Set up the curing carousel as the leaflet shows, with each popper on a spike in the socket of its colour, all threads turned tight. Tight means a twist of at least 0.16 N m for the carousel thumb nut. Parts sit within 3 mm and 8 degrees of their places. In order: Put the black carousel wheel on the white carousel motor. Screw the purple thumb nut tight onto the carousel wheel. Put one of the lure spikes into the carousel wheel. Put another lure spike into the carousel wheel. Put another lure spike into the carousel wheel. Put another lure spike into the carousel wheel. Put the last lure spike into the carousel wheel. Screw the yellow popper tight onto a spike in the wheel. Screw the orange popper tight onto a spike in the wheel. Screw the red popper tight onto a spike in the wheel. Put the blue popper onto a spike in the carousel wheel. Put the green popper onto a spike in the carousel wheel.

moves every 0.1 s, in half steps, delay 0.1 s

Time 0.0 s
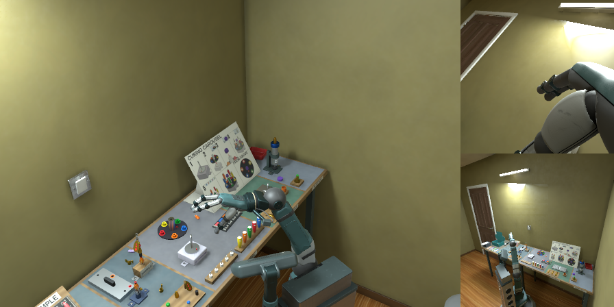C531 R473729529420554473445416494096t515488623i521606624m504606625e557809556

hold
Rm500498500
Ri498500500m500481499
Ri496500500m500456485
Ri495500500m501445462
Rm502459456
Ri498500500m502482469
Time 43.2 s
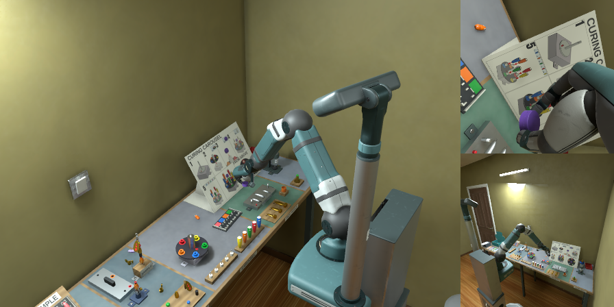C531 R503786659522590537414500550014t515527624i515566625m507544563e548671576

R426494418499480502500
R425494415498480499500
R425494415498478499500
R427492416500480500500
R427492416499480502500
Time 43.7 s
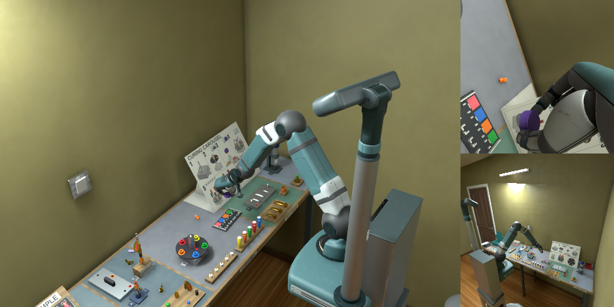C531 R485784639515590540406500535014t515527624i515566625m507544563e541668566

R427494416499478502500
R425498415500478500500
R425502415500478500500
R427508416500480500500
R429514420499480502500
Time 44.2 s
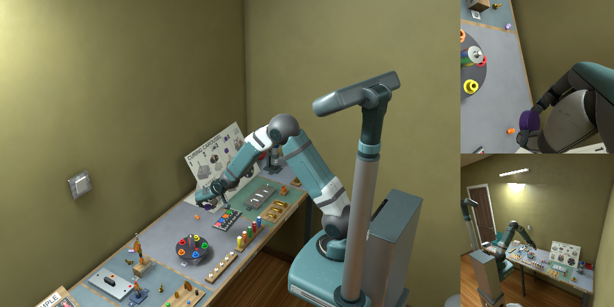C531 R463783614506590542401500513014t515527624i515566625m507544563e535667557

R436526427499482502500
R449534441500486500500
R467538460500490500500
R483536479
R494522491
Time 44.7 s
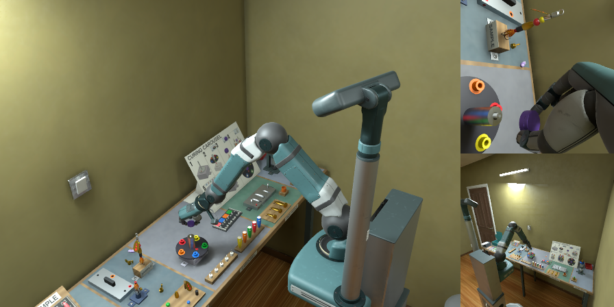C531 R448790598500590543400500498014t515527624i515566625m507544563e525672554

hold
hold
R499498497500500500500
hold
R500500500
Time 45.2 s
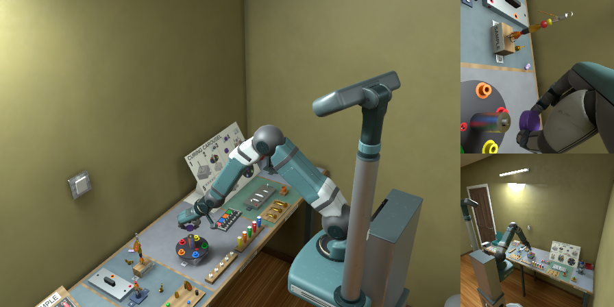C531 R448793597499591542400500498014t515527624i515566625m507544563e523673554

R502508501
R502522501
R500528500
R500526500
R500520500
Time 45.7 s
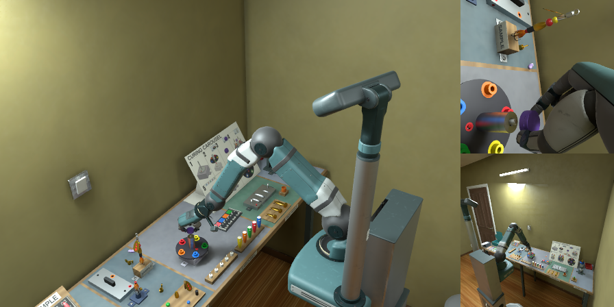C531 R448797597499591542400500498014t515527624i515566625m507544563e522676555

R500514500
R500508500497502501500
R500506500493508500500
R501504503487514501500
R499502504480520501500
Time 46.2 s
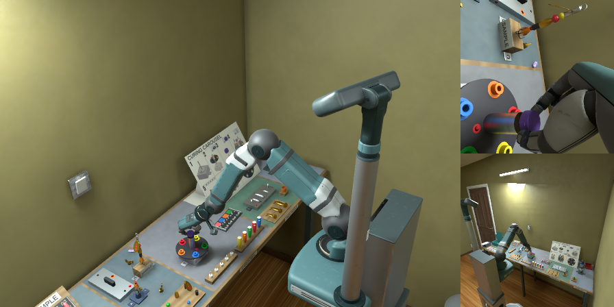C531 R447801597500592540400500500014t515527624i515566625m507544563e520678556

R499502504477524501500
R499502504479526503500
R501502506479526503500
R501502506479528505500
R501502506479528505500
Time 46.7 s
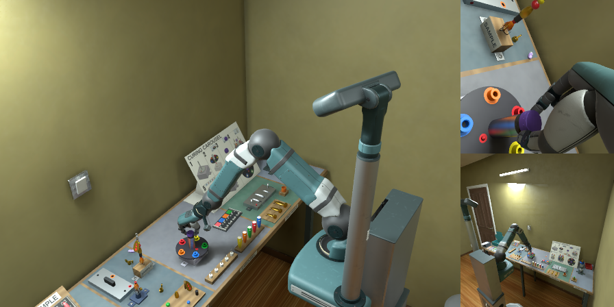C531 R447801597505598522402500522014t514527624i515566625m507544563e520678557

R502504504481528506500
R502504504481528506500
R504504505483528508500
R502504504487522505500
R502504501493510503500
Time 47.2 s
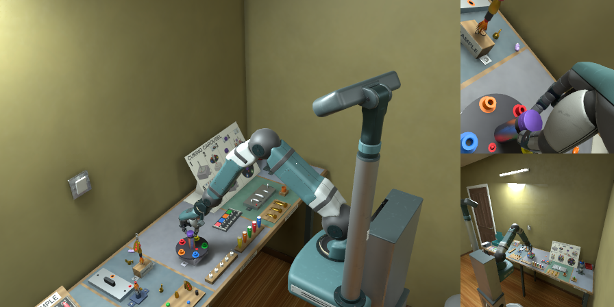C531 R447801597501600503412500547014t514527624i515566625m507544563e521679558

R502504501
hold
hold
R502500501t501506499i501494499
R502498501t499500500i500499500
Rt500498500i500502500
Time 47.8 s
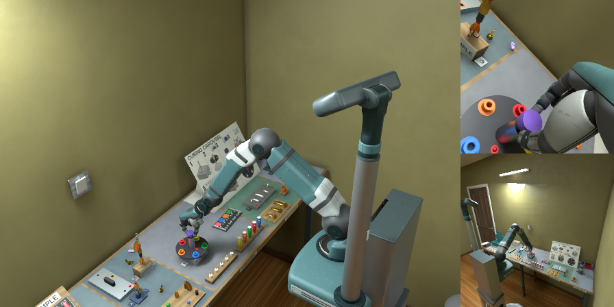C531 R448800597500600500414500550014t515527624i515566625m507544563e521678558

R501500498501500503500t500496500i500504500
R505502486507500512500t500495500i500506500m500499503
R507506476513496523500m500499506
R509508470517496529500t501498500m500499508
R509508472517496529500t501499500
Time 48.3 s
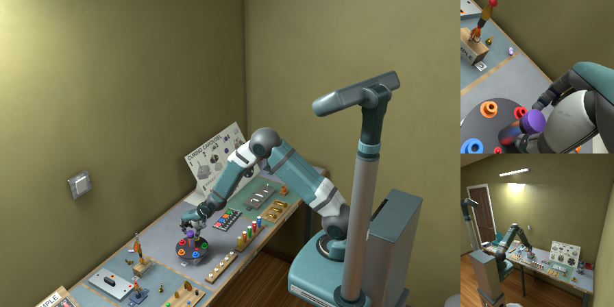C531 R448801596494600504414493550021t514522624i515572626m507544564e521678557

R513506499509502518500m500500505
R519502525503506507500
R531500533500508500500
R542500527500508500500i500494499m499501501
R544498506500506500500i500490498
